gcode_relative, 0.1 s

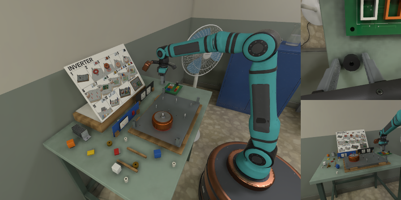R 788 73 835, -1 0 -100, -52 85 0, 44. Base. Camera 77 818 1385, 62 -53 -58, -66 -75 -1

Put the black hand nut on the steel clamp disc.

G91 G1 X0.0 Y0.0 Z0.0 A0.0 B0.0 C0.0 S20.8
